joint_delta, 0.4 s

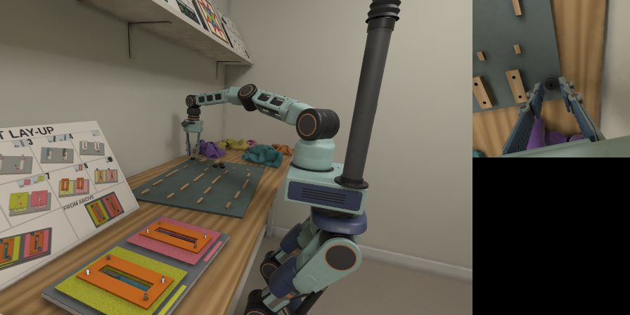R joints 38 74 44 35 -43 80 -113, 657 -305 49, 1 0 -100, 99 16 1, 33. Torso joints 335. Base. Camera 47 845 359, 29 -93 -24, -95 -31 6

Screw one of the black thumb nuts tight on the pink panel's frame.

R501509496506499484502500 B500500500
